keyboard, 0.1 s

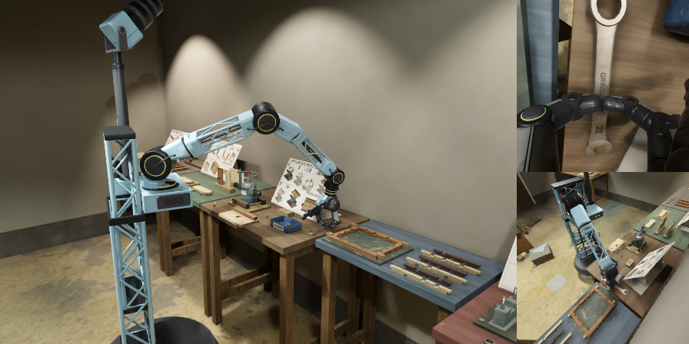R 330 708 1772, -11 99 11, -69 -16 70, 0, tips 0 -14 158, 30 115 165, 0 8 160, -30 113 165. Base. Camera 1564, 0 23 97, 100 1 0

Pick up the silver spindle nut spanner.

> r1 z29 thumb 0 -3 -1 index 0 2 -1 middle 0 4 0 ring 0 1 -1
